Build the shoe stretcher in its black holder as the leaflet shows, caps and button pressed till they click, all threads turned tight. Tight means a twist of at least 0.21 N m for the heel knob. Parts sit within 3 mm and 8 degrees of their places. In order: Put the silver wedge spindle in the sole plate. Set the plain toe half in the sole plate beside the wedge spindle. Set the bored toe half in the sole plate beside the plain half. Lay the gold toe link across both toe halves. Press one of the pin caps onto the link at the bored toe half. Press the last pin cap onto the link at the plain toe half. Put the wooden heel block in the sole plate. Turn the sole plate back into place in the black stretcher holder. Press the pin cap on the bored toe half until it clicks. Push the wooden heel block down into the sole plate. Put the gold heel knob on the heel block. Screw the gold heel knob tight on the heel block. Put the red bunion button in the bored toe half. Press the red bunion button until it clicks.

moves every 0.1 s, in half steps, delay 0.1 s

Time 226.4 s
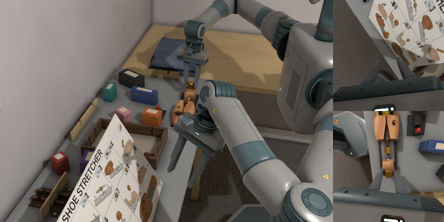C533 R534708621500600500402500522037e588630686 L515678443471595494424480561060e569633372

R503498501500366500500
R503498501500368500500
R502498499500368500500
R502498499500368500500
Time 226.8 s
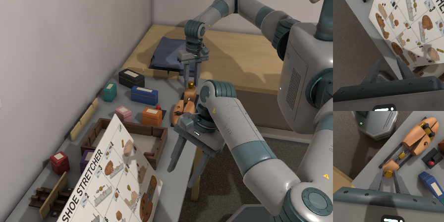C533 R534708621500600500411500454037e588630686 L515678443471595494424480561060e569633372

R502498499500366500500e494494499 Le497502499
R502498499500366500500
R500498500501366502500
R503498501501368502500
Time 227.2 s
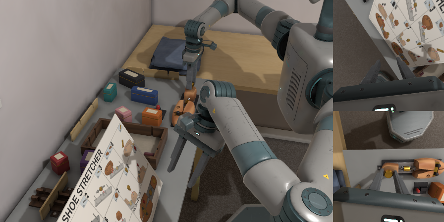C533 R534708621500600500481500402037e588629686 L515678443471595494424480561060e569633372

R503498501500370500500
R503498501502404499500
R502498499500446500500
hold
